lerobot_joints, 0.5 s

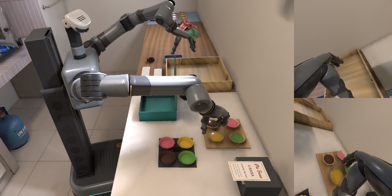R joints -37 127 26 83 142 -45 -28, 573 -499 89, 1 1 -100, 95 32 1, 76, tips 17 1 124, 28 94 124, 6 93 125, -13 40 67. L joints 108 43 -68 74 -101 87 -126, 606 -23 226, 0 0 -100, -100 0 0, 96, tips 17 13 122, 29 -106 123, 6 -107 125, -18 -107 121. Torso joints 448. Base. Camera 227 -1102 712, 11 81 -57, 98 -19 -8
{"right_j1.pos": -37.2, "right_j2.pos": 126.6, "right_j3.pos": 26.2, "right_j4.pos": 82.6, "right_j5.pos": 141.9, "right_j6.pos": -45.4, "right_j7.pos": -28.4, "right_grip.pos": 80, "right_thumb_x.pos": 16.9, "right_thumb_y.pos": 0.6, "right_thumb_z.pos": 123.6, "right_index_x.pos": 27.9, "right_index_y.pos": 93.6, "right_index_z.pos": 124.4, "right_middle_x.pos": 5.6, "right_middle_y.pos": 93.4, "right_middle_z.pos": 124.7, "right_ring_x.pos": -13.1, "right_ring_y.pos": 40.1, "right_ring_z.pos": 66.6, "left_j1.pos": 107.5, "left_j2.pos": 43.3, "left_j3.pos": -68.3, "left_j4.pos": 73.7, "left_j5.pos": -101.4, "left_j6.pos": 86.6, "left_j7.pos": -126.4, "left_grip.pos": 100, "left_thumb_x.pos": 16.8, "left_thumb_y.pos": 12.6, "left_thumb_z.pos": 122.0, "left_index_x.pos": 29.1, "left_index_y.pos": -106.0, "left_index_z.pos": 123.5, "left_middle_x.pos": 5.6, "left_middle_y.pos": -106.9, "left_middle_z.pos": 124.6, "left_ring_x.pos": -18.0, "left_ring_y.pos": -107.0, "left_ring_z.pos": 121.0, "t1.pos": 447.9, "forward.pos": 0.0, "left.pos": 0.0, "turn_left.pos": 0.0}

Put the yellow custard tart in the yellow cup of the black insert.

{"right_j1.pos": -49.6, "right_j2.pos": 131.4, "right_j3.pos": 34.4, "right_j4.pos": 74.5, "right_j5.pos": 149.7, "right_j6.pos": -45.0, "right_j7.pos": -36.1, "right_grip.pos": 80, "right_thumb_x.pos": 17.0, "right_thumb_y.pos": 0.2, "right_thumb_z.pos": 123.6, "right_index_x.pos": 27.6, "right_index_y.pos": 93.7, "right_index_z.pos": 124.4, "right_middle_x.pos": 5.6, "right_middle_y.pos": 93.6, "right_middle_z.pos": 124.7, "right_ring_x.pos": -13.1, "right_ring_y.pos": 40.1, "right_ring_z.pos": 65.8, "left_j1.pos": 107.5, "left_j2.pos": 43.2, "left_j3.pos": -68.3, "left_j4.pos": 73.5, "left_j5.pos": -101.3, "left_j6.pos": 86.6, "left_j7.pos": -126.4, "left_grip.pos": 100, "left_thumb_x.pos": 16.8, "left_thumb_y.pos": 12.6, "left_thumb_z.pos": 122.0, "left_index_x.pos": 29.1, "left_index_y.pos": -106.0, "left_index_z.pos": 123.5, "left_middle_x.pos": 5.6, "left_middle_y.pos": -106.9, "left_middle_z.pos": 124.6, "left_ring_x.pos": -18.0, "left_ring_y.pos": -107.0, "left_ring_z.pos": 121.0, "t1.pos": 447.9, "forward.pos": 0.1, "left.pos": 0.0, "turn_left.pos": 0.0}
